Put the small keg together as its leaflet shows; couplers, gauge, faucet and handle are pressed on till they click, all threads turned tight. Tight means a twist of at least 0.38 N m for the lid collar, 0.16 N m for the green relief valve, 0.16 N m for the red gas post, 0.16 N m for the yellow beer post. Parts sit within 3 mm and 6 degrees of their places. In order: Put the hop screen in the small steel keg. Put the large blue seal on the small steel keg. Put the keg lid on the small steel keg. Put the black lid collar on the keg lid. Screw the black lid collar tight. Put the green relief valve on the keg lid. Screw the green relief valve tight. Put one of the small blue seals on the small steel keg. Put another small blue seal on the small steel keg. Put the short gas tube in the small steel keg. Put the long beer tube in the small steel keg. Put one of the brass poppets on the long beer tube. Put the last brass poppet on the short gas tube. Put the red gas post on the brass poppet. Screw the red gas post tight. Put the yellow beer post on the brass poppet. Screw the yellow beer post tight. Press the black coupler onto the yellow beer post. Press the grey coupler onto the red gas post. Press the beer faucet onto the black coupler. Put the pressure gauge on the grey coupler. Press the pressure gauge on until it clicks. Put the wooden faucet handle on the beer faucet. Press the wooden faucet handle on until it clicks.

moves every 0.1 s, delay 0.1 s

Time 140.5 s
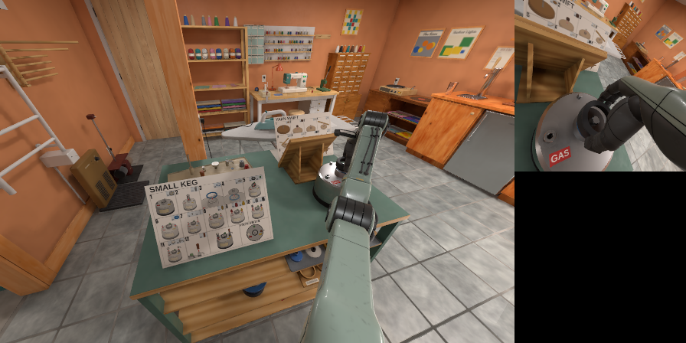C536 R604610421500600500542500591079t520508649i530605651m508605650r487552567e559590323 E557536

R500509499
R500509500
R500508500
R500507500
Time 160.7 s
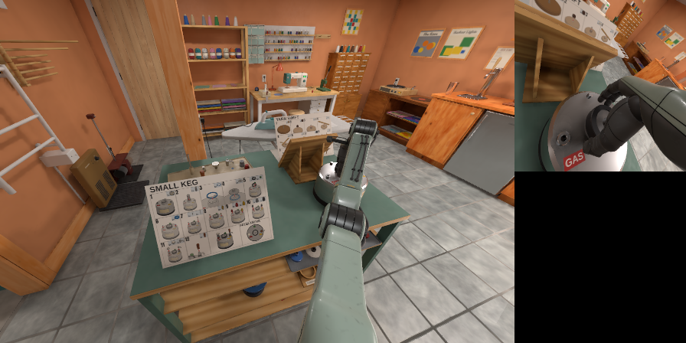C536 R600617421501600500541500591092t520501649i531611650m508612650r487548579e556596323 E557536

R532500494
R513500512t499499500
R482499521
R461499520
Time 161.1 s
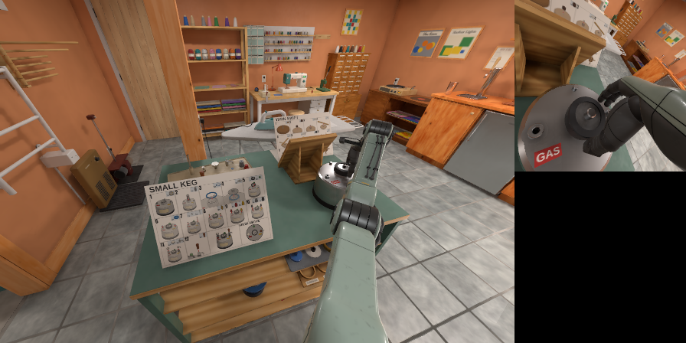C536 R609617421499600500542501591092t518500648i531611650m508611650r487548579e561590322 E557536

R466500506t503503501
R485500490t503505501
R515501480
R537500480t500501500
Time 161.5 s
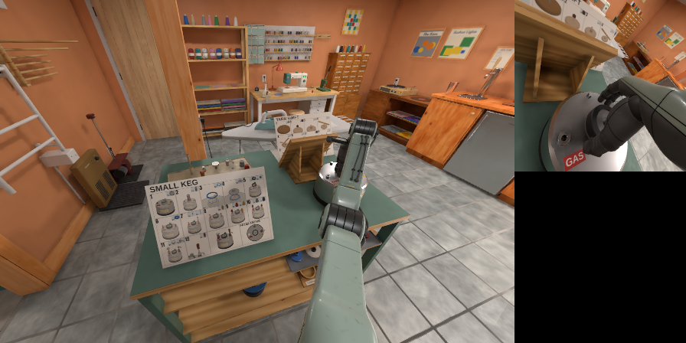C536 R600617421501600500541500591092t520501649i531611650m508612650r487548579e556596323 E557536

R533500494
R513500511
R481500521
R460500521
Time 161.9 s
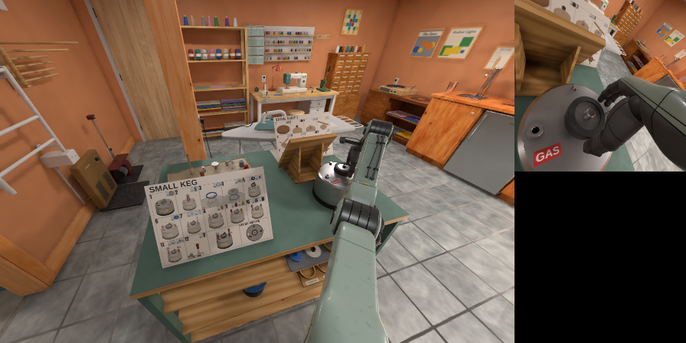C536 R609617421499600500542501591092t519501649i531611650m508611650r487548579e561590322 E557536

R465500507
R485500490t503505501
R516501479
R537500479
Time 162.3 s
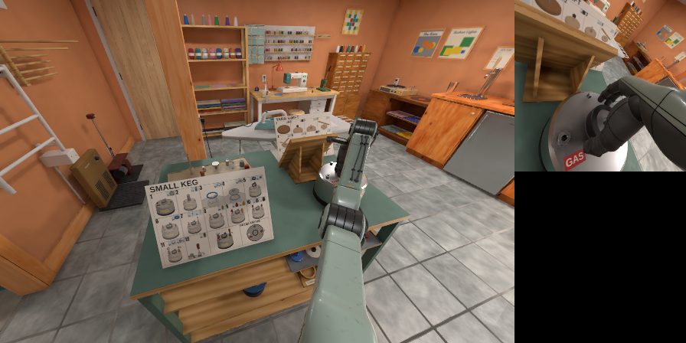C536 R600617421501600500541500591091t520501649i531611650m508612650r487548579e556596323 E557536

R532500495t500499500
R512500512t500499500
R481499521
R461500520
